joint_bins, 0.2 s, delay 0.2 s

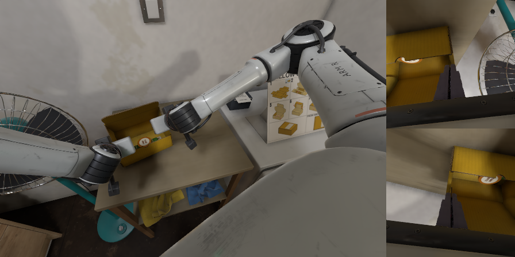R joints 103 41 -121 122 -147 68 103, 557 -176 973, 76 -3 -65, 4 100 0, 2. L joints 121 -8 -145 108 -135 51 140, 562 20 949, 77 -4 -64, 6 100 1, 2. Torso joints 397. Base. Head -33 46. Camera 137 -44 1367, 58 -38 -72, -55 -84 0

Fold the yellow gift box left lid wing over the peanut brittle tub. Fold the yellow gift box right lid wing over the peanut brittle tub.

131 130 128 132 130 130 126 49 128 128 128 128 128 128 128 0 128 128 128 128 128 128
